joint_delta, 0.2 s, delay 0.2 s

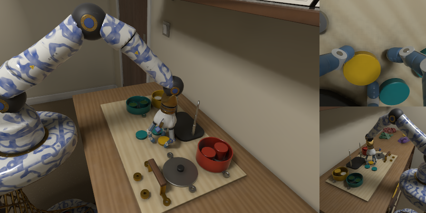R joints 6 47 -9 89 9 52 -124, 538 -106 30, -12 4 -99, -24 97 7, 53, tips 0 -35 147, 26 15 147, -34 20 147. Torso joints 581. Base. Camera 242 -639 589, 39 74 -54, 90 -44 5

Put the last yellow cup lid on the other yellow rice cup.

R497484497500494519505481t500506498i497499498m506496498 B500500500
